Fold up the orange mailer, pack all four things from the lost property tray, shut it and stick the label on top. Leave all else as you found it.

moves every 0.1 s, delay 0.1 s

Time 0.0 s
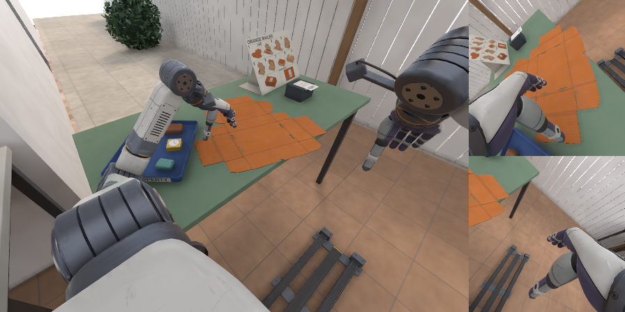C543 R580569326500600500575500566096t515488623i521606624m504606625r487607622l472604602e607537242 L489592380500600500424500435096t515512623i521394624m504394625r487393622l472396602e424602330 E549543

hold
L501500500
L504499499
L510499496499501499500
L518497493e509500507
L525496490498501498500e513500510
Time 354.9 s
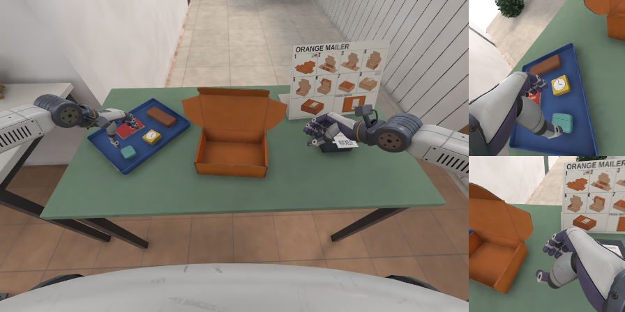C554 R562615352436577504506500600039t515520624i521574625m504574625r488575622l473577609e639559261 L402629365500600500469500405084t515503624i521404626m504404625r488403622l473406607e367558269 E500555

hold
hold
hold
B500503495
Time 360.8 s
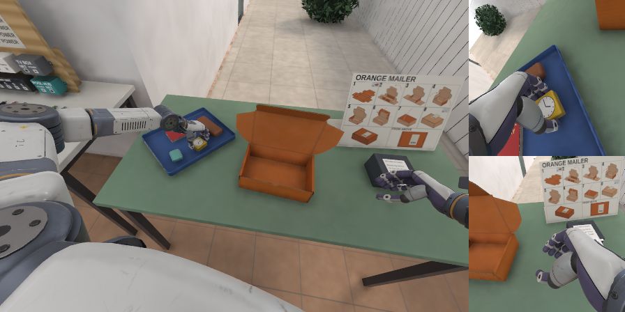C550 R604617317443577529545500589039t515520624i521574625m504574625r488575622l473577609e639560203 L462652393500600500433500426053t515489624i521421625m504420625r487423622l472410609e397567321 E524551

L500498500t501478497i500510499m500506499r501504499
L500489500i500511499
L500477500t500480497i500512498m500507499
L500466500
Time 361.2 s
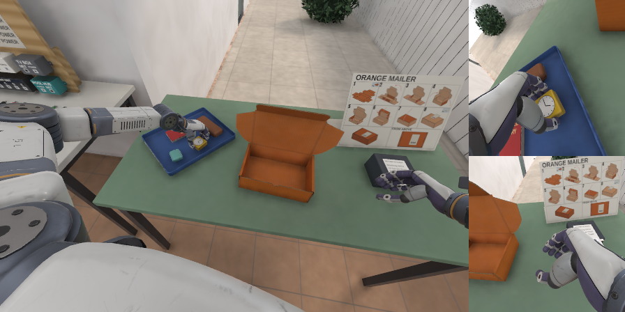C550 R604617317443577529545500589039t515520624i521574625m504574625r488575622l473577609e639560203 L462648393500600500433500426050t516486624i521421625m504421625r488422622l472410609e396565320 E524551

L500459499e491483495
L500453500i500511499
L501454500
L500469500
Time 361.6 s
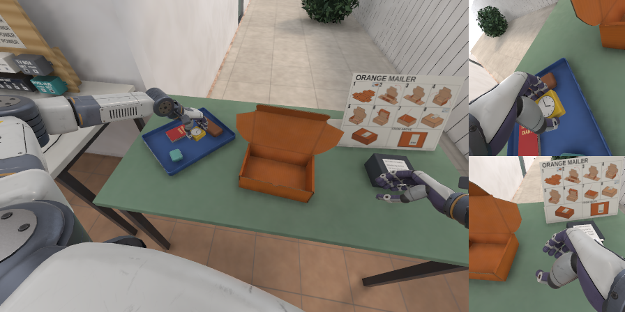C550 R604617317443577529545500589039t515520624i521574625m504574625r488575622l473577609e639560203 L462631393500600500433500426050t516486624i521422625m504422625r488423622l472410609e392559318 E524551

L500486500
hold
hold
L512500481500496500500
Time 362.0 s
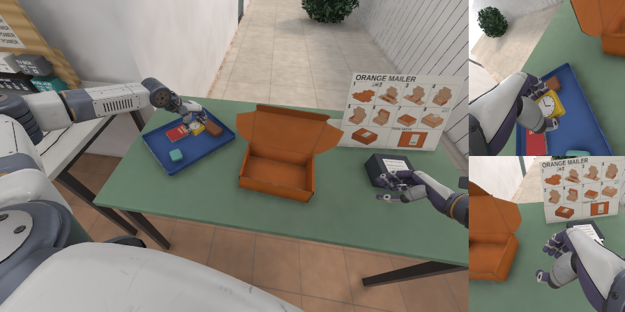C550 R604617317443577529545500589039t515520624i521574625m504574625r488575622l473577609e639560203 L462628393500600500433500426050t516486624i521422625m504422625r488423622l472410609e391558317 E524551

L524500462500491500500
L532500449500488500500
L532499449500487500500
L532499449500487500500
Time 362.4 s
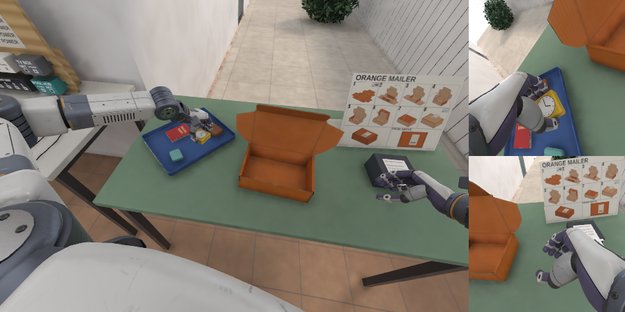C550 R604617317443577529545500589039t515520624i521574625m504574625r488575622l473577609e639561203 L473628376500600500444500417050t516487624i521422625m504422625r488423622l472410609e390559316 E524551

L532500451500488500500
L535500454500488500500e516508515
L539500460499490500500e524509522
L545500468499491500500e536512529
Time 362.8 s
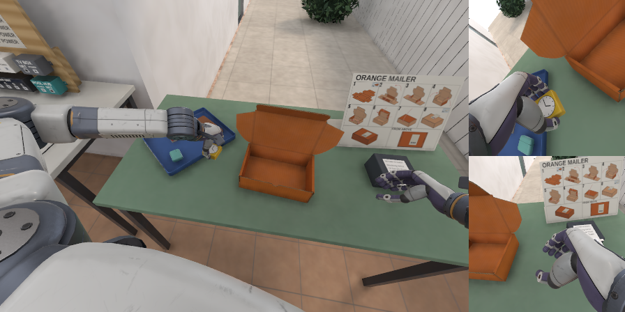C550 R604617317443577529545500589039t515520624i521574625m504574625r488575622l473577609e639561203 L484628361500600500456500410050t516487624i521422625m504422625r488423622l472410609e392561318 E524551

L550501476499493500500e546515532
L555501485500495500500e554515533
L559501489500496500500e560514531
L560501492500497500500e563512527
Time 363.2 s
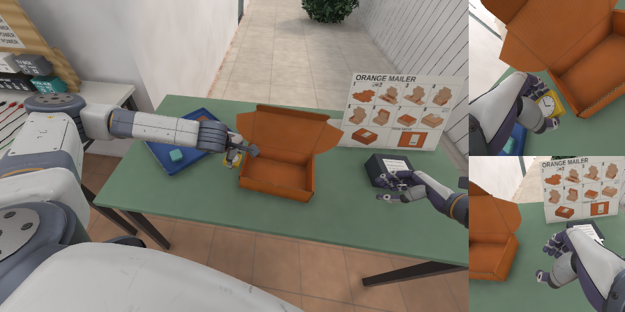C550 R604617317443577529545500589039t515520624i521574625m504574625r488575622l473577609e639560203 L506628352500600500464500407050t516486624i521422625m504422625r488423622l472410609e414567333 E524551

L560501492500497500500
L559501492500497500500
L560501492500497500500t499479497m501506499r500503500
L559501492500497500500e564508506
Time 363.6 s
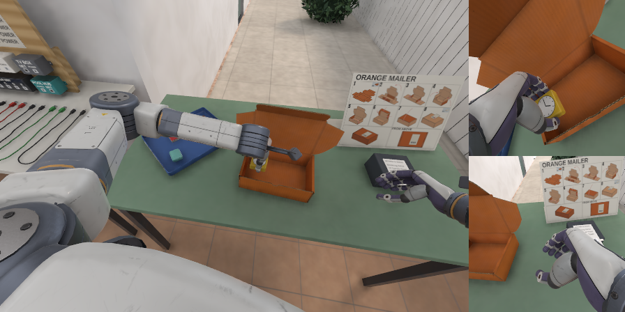C550 R604617317443577529545500589039t515520624i521574625m504574625r488575622l473577609e639560203 L529628349500600500468500405050t516486624i521422625m504422625r488422622l472410609e439572339 E524551

L559501492500497500500e564505502
L559501492501496500500e564505497
L556503493501497500500e560505493
L545512495
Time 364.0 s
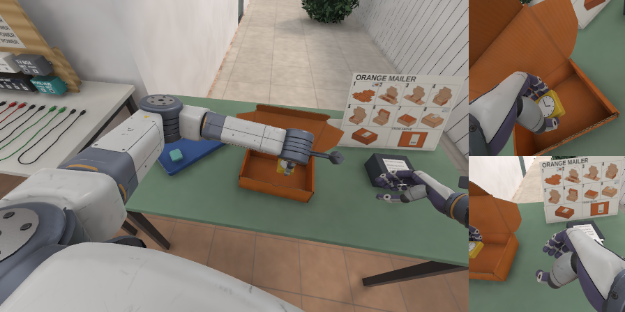C550 R604617317443577529545500589039t515520624i521574625m504574625r488575622l473577609e639561203 L549629346499600500472499404050t515486624i521422625m505422625r487422622l472410609e458574340 E524551

L531522499500498499500
L515534502
L505539504
L500538503e503517493
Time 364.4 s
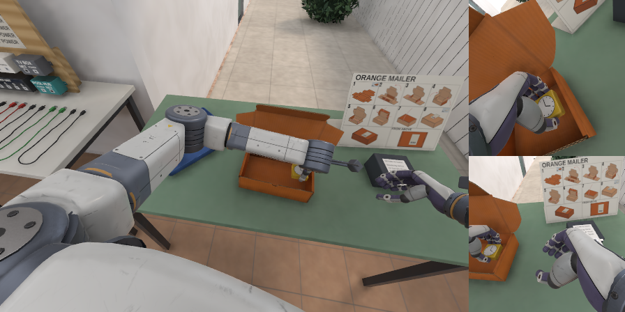C550 R604617317443577529545500589039t515520624i521574625m504574625r488575622l473577609e639560203 L560641346500600499475499403050t515486624i521422625m505422625r487422622l472410609e472581335 E524551

L500532502e502512495
L500525501
L500519501
L500511500
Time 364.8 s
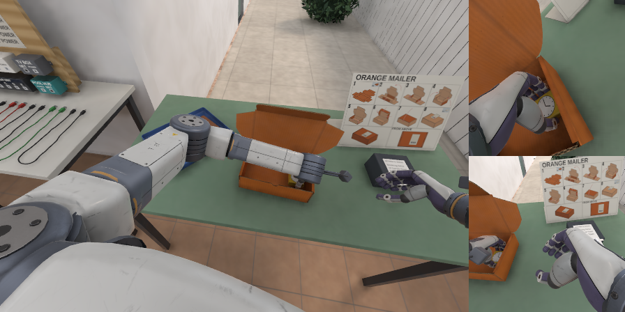C550 R604617317443577529545500589039t515520624i521574625m504574625r488575622l473577609e639560203 L560651347500600500475500403050t515486624i521422625m505422625r487422622l472410609e472585334 E524551

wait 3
Lt500484498i500508499m500505499
Lt500495500i500503500m500502500r500501500
Lt500501500i500499500m500499500r500499500l500499500
Lt500503500i500497500m500497500r500497500l500497499
Lt500504500i500495500m500495500r500495500l500495498
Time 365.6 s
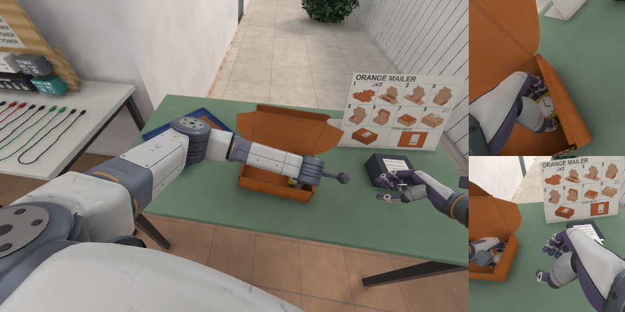C550 R604617317443577529545500589039t515520624i521574625m504574625r488575622l473577609e639560203 L560652347500600500475500403053t515488625i521420626m504420625r487421622l472410609e473585333 E524551

Lt500505500i500493500m500494500r500492500l500497499
L500500501t500503500i500496500r500494500l500501500
Lr500497500l500504501
L500498500l500504501
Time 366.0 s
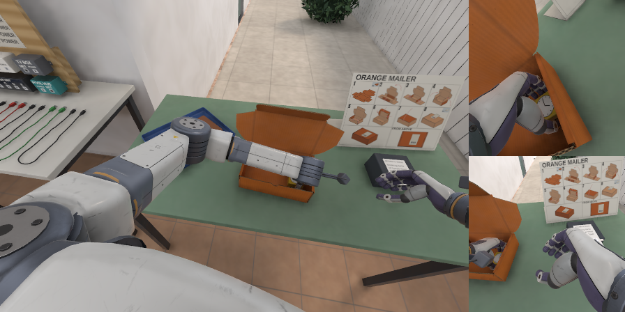C550 R604617317443577529545500589039t515520624i521574625m504574625r488575622l473577609e639560203 L560652347500600500475500403063t515493625i521414626m504414625r487413622l473408608e473585333 E524551

L500488500
L500476499
L499462497
L498455495e497477509
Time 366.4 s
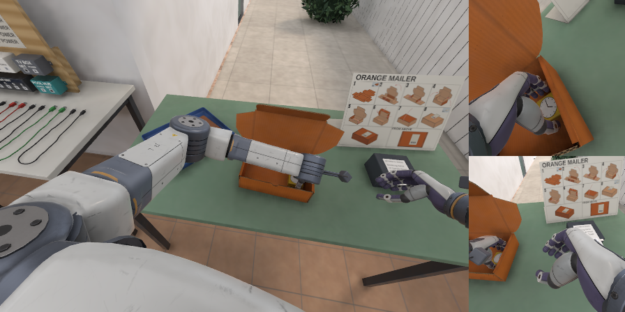C550 R604617317443577529545500589039t515520624i521574625m504574625r488575622l473577609e639560203 L560647347500600500475500403064t515493625i521414626m504414625r487413622l472411609e472582335 E524551

L495450494e495474510
L489453494500501501500e490476510
L473467498500504501500e472483511
L457483504500506501500i500499500m500499500e454488511
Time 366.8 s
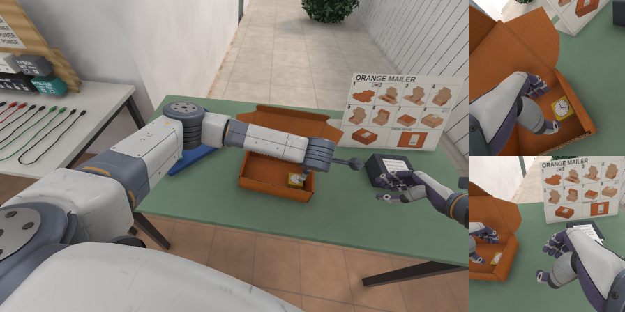C550 R604617317443577529545500589039t515520624i521574625m504574625r488575622l473577609e639561203 L557629344500600500474500404064t515493625i521414626m504414625r487413622l472411609e467574339 E524551

L445494508500507500500e440493508
L442497509499507500500t500501500r500499500e435493504
L441498509499508500500e432491499
L442498508499508500500i500499500m500499500l500499500
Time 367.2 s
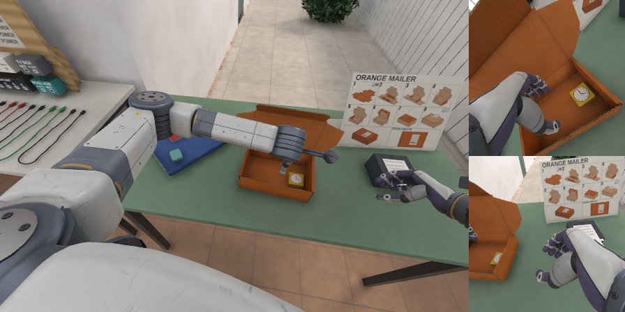C550 R605617317443577529545500589039t515520624i521574625m504574625r488575622l473577609e639560203 L537626347500600500465500406065t515493625i521413626m504413625r487413622l472411609e443571340 E524551

L442498508500508500500
L442498508500507500500t500501500i500499500r500499500l500499500
L442498509500507500500l500499500e436486478
L441498509499508501500t500501500i500499500m500499500r500498500
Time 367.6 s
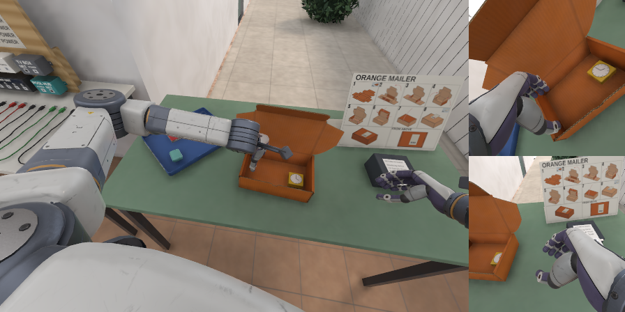C550 R604617317443577529545500589039t515520624i521574625m504574625r488575622l473577609e639560203 L515625350500600500455500410066t515494625i521412626m504412625r487412622l472410609e417567334 E524551

L442498509499508501500t500501500
L443499510500508500500
L444501513500510500500
L444503516500512500500
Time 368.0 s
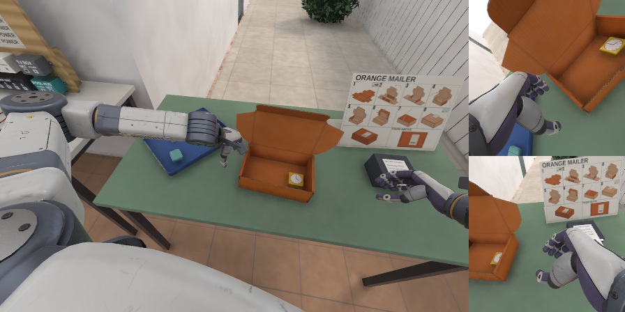C550 R604617317443577529545500589039t515520624i521574625m504574625r488575622l473577609e639561203 L493624354500600500446500416068t515495625i521412626m504412625r487410622l472409609e395561321 E524551

L445506520500513500500
L447508522500514500500
L447508525500515500500
L448508525500516500500
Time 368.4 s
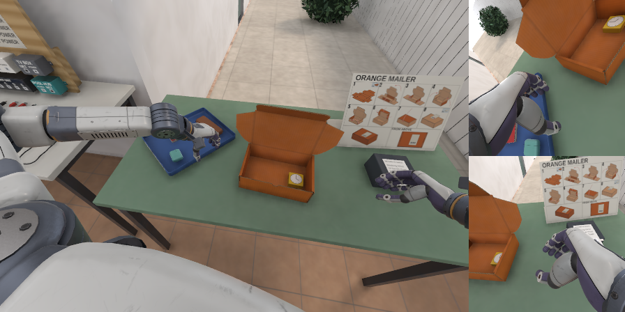C550 R604617317443577529545500589039t515520624i521574625m504574625r488575622l473577609e639561203 L472627361500600500432500427068t515495625i521412626m504412625r487410622l472409609e382557307 E524551

L447509526500517500500
L447510525500517500500
L448509526500517500500
L452508524500516500500
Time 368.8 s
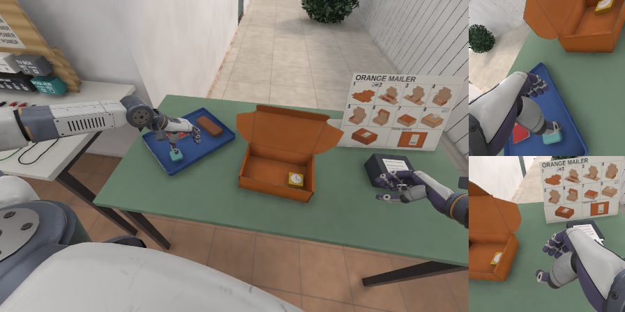C550 R604617317443577529545500589039t515520624i521574625m504574625r488575622l473577609e639561203 L452630371500600500418500443068t515495625i521412626m504412625r487410622l472409609e379555301 E524551

L468505516500511500500
L486502506
hold
hold
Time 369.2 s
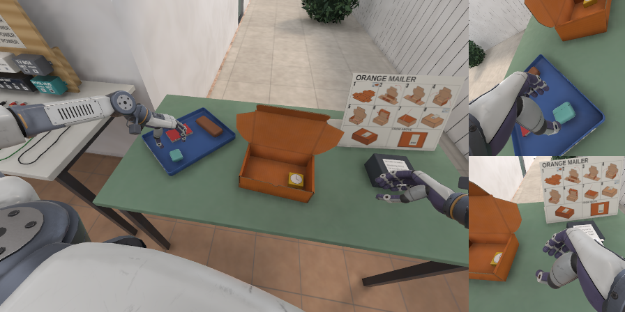C550 R605617317443577529545500589039t515520624i521574625m504574625r488575622l473577609e639561203 L441632376500600500411500454068t515495625i521412626m504412625r487410622l472409609e379556302 E524551

hold
hold
L499515501500498500500
L498529501500497499500
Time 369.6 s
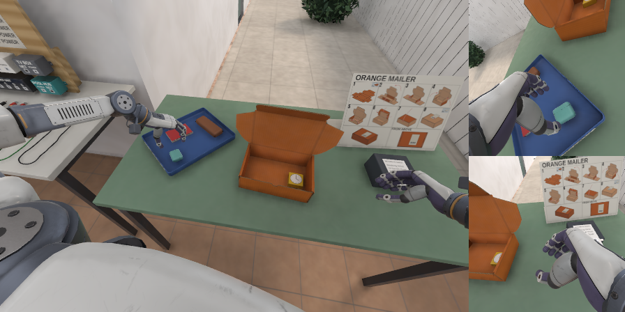C550 R604617317443577529545500589039t515520624i521574625m504574625r488575622l473577609e639561203 L441632376500600500411500454068t515495625i521412626m504412625r487410622l472409609e379556302 E524551

L498536500500497499500
L498531501501498500500
L499525500e505503508
L500522500
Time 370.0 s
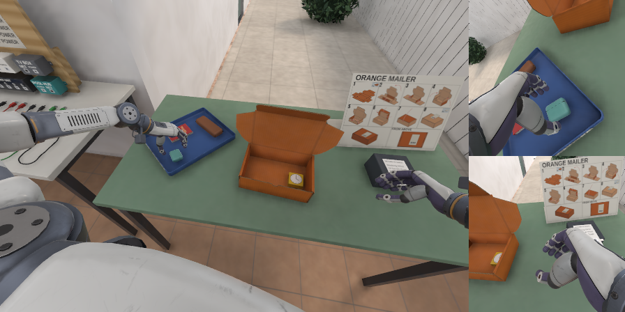C550 R604617317443577529545500589039t515520624i521574625m504574625r488575622l473577609e639560203 L440644376500600500413500450068t515495625i521412626m504412625r487410622l472409609e381558305 E524551

L500520500500499500500
L500519500
L500513500
hold
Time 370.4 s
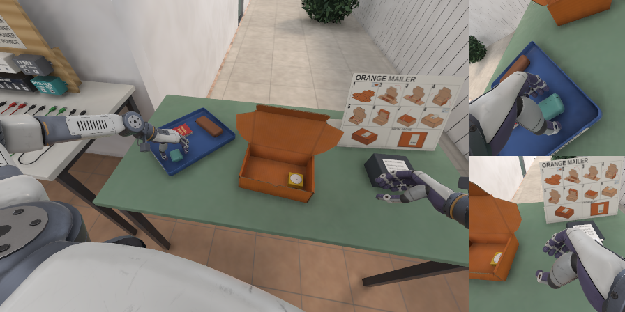C550 R604617317443577529545500589039t515520624i521574625m504574625r488575622l473577609e639561203 L440652376500600500414500450068t515495625i521412626m504412625r487410622l472409609e383560307 E524551

hold
Lt500496500i500504500m500505500r500504500l500505501
hold
Lt500496500i500504500m500505500r500504500l500504500
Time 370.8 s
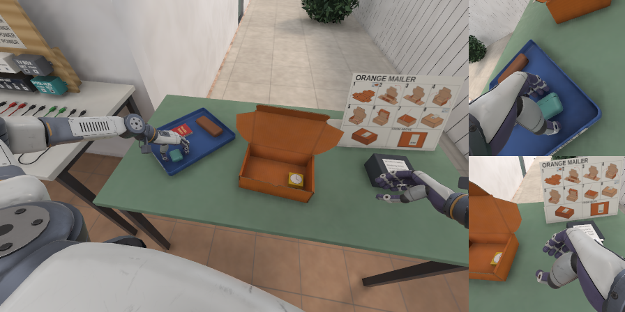C550 R604617317443577529545500589039t515520624i521574625m504574625r488575622l473577609e639561203 L440652376500600500414500450064t515493625i521414626m504414625r487413622l472413610e383560307 E524551

Lt500496500i500505500m500505500r500504500l500503499
Lt500496500m500505500r500505500l500503500
Lt500496500i500505500m500505500r500505500l500505500
Lt500496500i500505500m500505500r500505500l500505500
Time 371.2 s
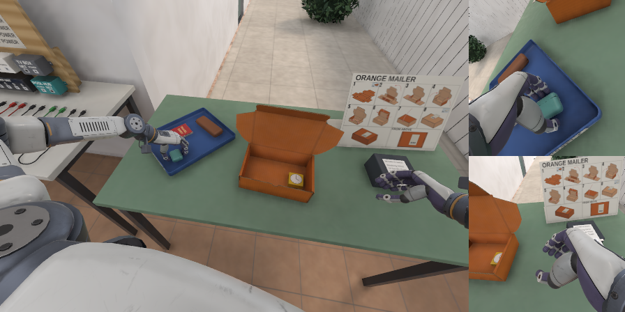C550 R604617317443577529545500589039t515520624i521574625m504574625r488575622l473577609e639561203 L440652376500600500414500450054t515489625i521419626m504420625r487417622l472417609e383560307 E524551

Lt500496500i500505500m499505500r500505500l500504500
Lt500496500i500505500m499505500r500505499l500505500
Lt500496500i500506500m500505500r500506499l500505500
Lt500495500i500506500m500505500r500505500l500505500
